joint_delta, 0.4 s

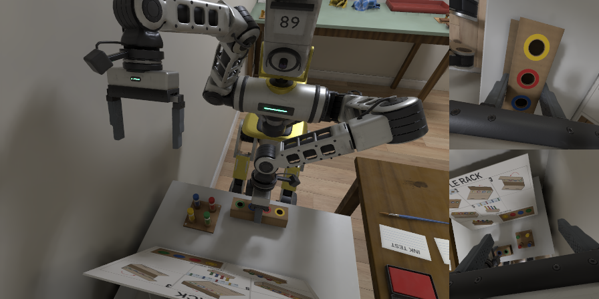R joints 159 -23 140 66 -135 -86 -24, 501 -209 384, 43 5 -90, 4 -100 -3, 110. L joints 124 10 -121 108 -72 61 -1, 394 13 28, 17 2 -99, 98 6 17, 48. Torso joints 234. Base. Camera 769 26 689, -66 -21 -72, -28 96 -2

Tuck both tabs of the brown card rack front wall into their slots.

R500500500501500500500500 L450512517431570545408515 B500500500
